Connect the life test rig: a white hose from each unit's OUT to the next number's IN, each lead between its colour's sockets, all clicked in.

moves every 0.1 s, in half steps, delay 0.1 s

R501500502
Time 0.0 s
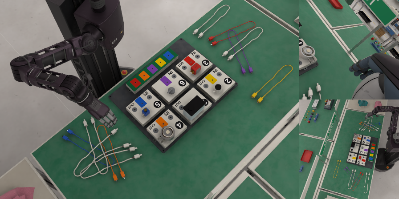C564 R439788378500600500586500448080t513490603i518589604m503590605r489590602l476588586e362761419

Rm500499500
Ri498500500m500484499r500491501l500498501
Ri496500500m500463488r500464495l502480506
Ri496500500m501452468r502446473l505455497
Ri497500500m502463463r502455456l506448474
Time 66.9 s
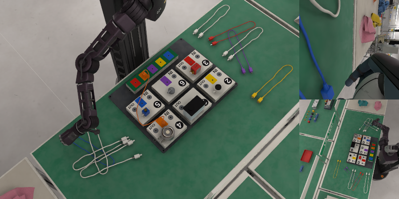C564 R378860381440571536448500414013t513521604i513557605m505537562r491534555l482533550e414800447

hold
R498518504503502505500
R493536507506504508500
R494536506504504507500
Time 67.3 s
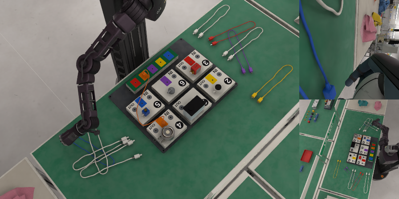C564 R377862381439569538448500415013t513521604i513557605m505537562r491534555l482533550e415801447

R499528503
R502516503
R502506503
hold
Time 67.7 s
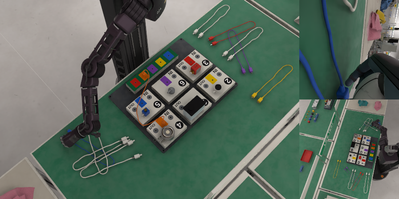C564 R377868381438567540447500415013t513521604i513557605m505537562r491534555l482533550e420805444

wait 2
R503498501t500505500i500496500
hold
Ri500495500
Rt500504500i500495500
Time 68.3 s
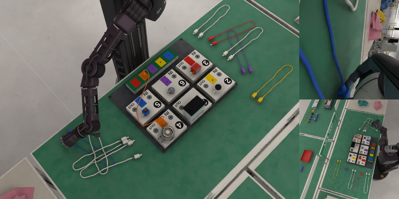C564 R376868381438567540447500415008t513525604i513554605m505537562r491534555l482533550e420805444

Rt500504500i500495500
Rt500501500i500499500
Rt501505498i501495498l501500499
Rt501510496i502490496m500500497r500500497l501500498
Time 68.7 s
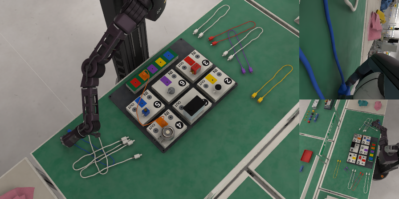C564 R376868381438567540447500415005t513526605i513552606m505537562r491534555l482533550e420805444

Rt501513496i502488496
Rt501512496l500500498
Rm500500497r500500498l500500498
Rr500500498
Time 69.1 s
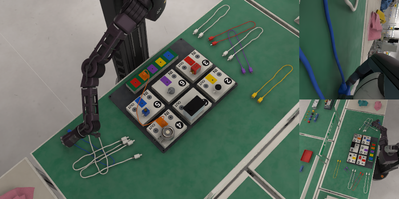C564 R376868381438567540447500415004t513528604i513551605m505537559r491534553l482533548e420805444

Ri502488496m500500497r500500498l501500498
hold
Rm500500497r500500498l500501498
R501486504498500501500
R497466507498500504500
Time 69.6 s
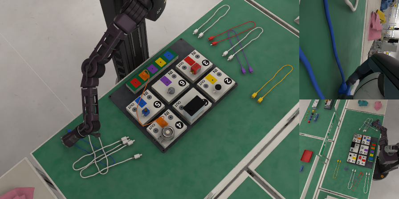C564 R376867381438568539447500415004t513528604i513551605m506537555r492534550l482534545e419804444

R488442511497498502500m500501498r500501498l500500498
R480418516494494502500e442450536
R470402523491490501500e438454554
R461396528491488501500e449480575
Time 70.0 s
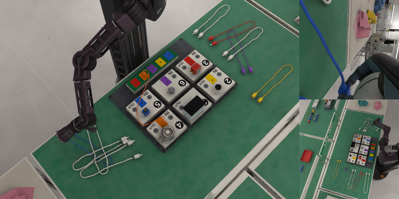C564 R372851384435568534450495413004t513528604i513551605m506538553r492535548l482534543e407796453

R453392534490486499500e464506587
R447394536490484499500r500501499l500501500e478518585
R442398539493482500500e490524572
R439400541494482502500e498526557
